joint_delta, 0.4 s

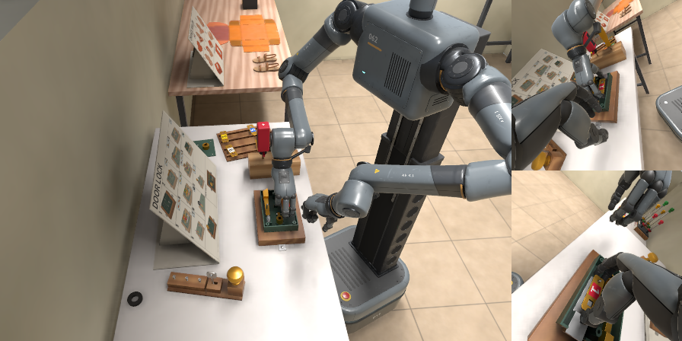R joints 22 35 -61 108 35 -56 -2, 431 -2 63, -1 -11 -99, 38 92 -10, 71, tips 17 1 124, 27 89 125, 6 89 124, -13 41 61. L joints 47 80 -78 126 89 -30 -34, 425 165 144, 1 0 -100, -19 98 0, 34, tips 17 -22 124, 26 -72 124, 6 -72 125, -13 -40 66. Torso joints 851. Base. Camera 905 697 1005, -33 -65 -69, -89 47 -1

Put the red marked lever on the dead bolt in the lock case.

R500500500497501500501507t500496500i500503500m500503500r500500500 L501499500499501499500499t500500500i500501500r500500500
